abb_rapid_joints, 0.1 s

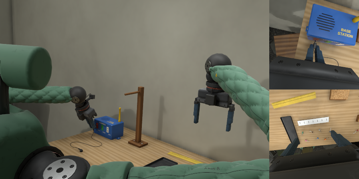R joints 110 64 -83 114 -71 109 -127, 640 -359 256, 0 0 -100, 0 -100 0, 110. L joints 93 67 -88 124 71 -76 53, 723 319 56, 47 -5 -88, -10 -99 0, 8. Torso joints 449. Camera -325 -720 579, 79 58 -21, 60 -80 5
T_ROB_R: MoveAbsJ [110.1,64.1,-83.0,113.6,-71.5,108.8,-126.9], vmax, fine, tool0;
T_ROB_R: g_MoveTo 110.0;
T_ROB_L: MoveAbsJ [92.9,67.2,-87.8,124.2,70.6,-75.6,53.4], vmax, fine, tool0;
T_ROB_L: g_MoveTo 8.0;
Set_torso [449.3];

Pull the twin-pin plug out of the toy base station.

T_ROB_R: MoveAbsJ [110.0,64.1,-83.0,113.6,-71.5,108.8,-126.9], vmax, fine, tool0;
T_ROB_L: MoveAbsJ [92.9,68.4,-87.4,126.0,71.1,-76.3,53.9], vmax, fine, tool0;
T_ROB_L: g_MoveTo 0.0;
